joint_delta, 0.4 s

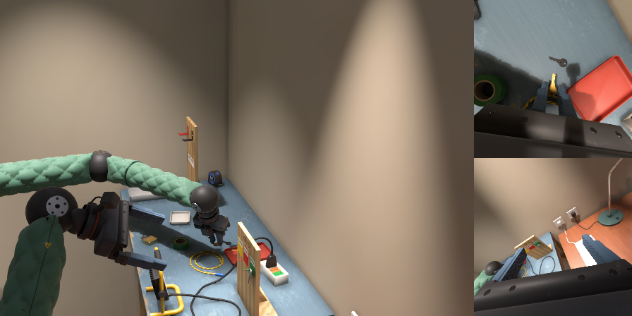R joints 1 69 49 141 65 -93 -121, 511 -550 386, 88 -16 -44, -32 -89 -32, 110. L joints 85 16 -87 85 -118 98 102, 885 -56 40, 32 24 -92, 57 -82 -2, 19. Torso joints 573. Base. Camera 236 -1358 863, 46 82 -34, 88 -48 1

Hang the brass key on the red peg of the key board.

R500500500500500500500500 L549513498538539472240496 B500500500
